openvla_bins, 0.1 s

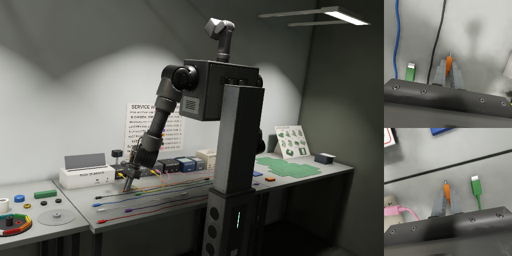R 270 306 2245, 15 92 35, 61 20 -77, 11. L -358 330 1745, -33 94 -3, -63 -19 76, 11. Base. Camera 1436, 10 -98 -17

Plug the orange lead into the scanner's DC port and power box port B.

127 124 127 128 128 128 0 128 124 128 128 128 128 0 128 128 128
